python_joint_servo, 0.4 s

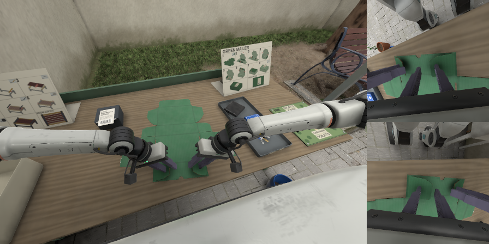R joints 75 59 -108 130 -113 48 -96, 322 -124 40, 7 40 -91, 15 90 41, 40. L joints 86 28 -114 113 -98 44 -104, 341 -11 40, -7 -41 -91, 15 90 -41, 40. Torso joints 381. Base. Camera 145 -20 565, 62 -17 -77, -26 -96 0
right.servo_j([1.314, 1.036, -1.880, 2.265, -1.981, 0.843, -1.678])
right.gripper.move(0.040)
left.servo_j([1.495, 0.484, -1.995, 1.964, -1.711, 0.762, -1.822])
left.gripper.move(0.040)
torso.move(0.381)
base.move(0.000, 0.000, 0.000)

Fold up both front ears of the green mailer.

right.servo_j([1.511, 1.145, -1.836, 2.319, -1.727, 1.010, -1.804])
left.servo_j([1.639, 0.564, -1.925, 2.004, -1.526, 0.919, -1.919])
